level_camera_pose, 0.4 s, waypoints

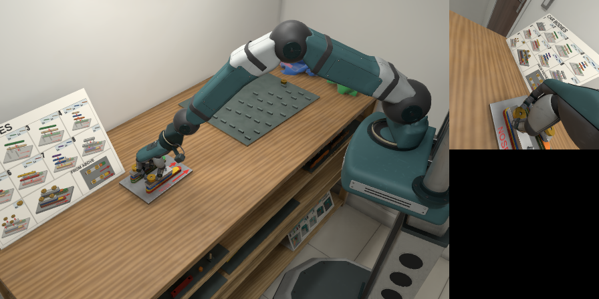R -200 858 894, 0 100 0, -100 0 7, 11, tips 16 28 124, 15 64 125, 7 45 63. Base. Camera 924, 2 64 77, 100 -3 0
R450715474500600500400500507011t500500500i500500500m500500500 B500500500

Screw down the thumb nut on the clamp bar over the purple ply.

R450714474500600500400500507013t487499500i512501500m500499504
